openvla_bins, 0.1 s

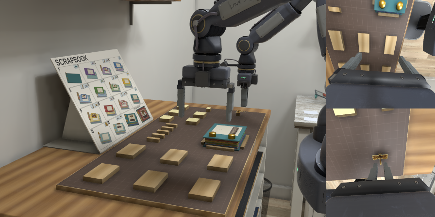R 314 -21 1501, -1 97 22, 33 -21 92, 17. L 104 15 974, -2 97 22, 94 9 -32, 110. Base. Camera 374, 1 -97 -22

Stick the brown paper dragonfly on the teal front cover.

128 130 128 128 128 128 40 128 128 128 128 128 128 255 128 128 128
